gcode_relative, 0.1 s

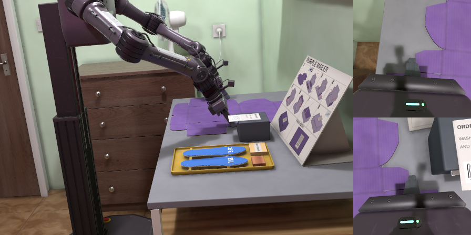R 602 -193 15, 50 0 -87, 0 -100 0, 0. L 602 239 16, 50 1 -86, 0 -100 -1, 0. Base. Camera 519 -1882 567, -8 95 -29, 99 5 -9

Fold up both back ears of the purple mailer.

T2 G91 G1 X0.8 Y-2.0 Z8.0 A0.0 B0.0 C0.0 S0.2
